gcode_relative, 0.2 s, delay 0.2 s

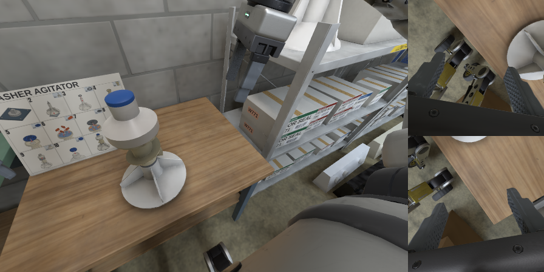R 339 -224 376, 10 20 -98, 92 -38 2, 76. L 341 219 311, 0 0 -100, 60 -80 0, 76. Base. Camera 112 -37 516, 63 -32 -71, -45 -89 0

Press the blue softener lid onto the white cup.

M2
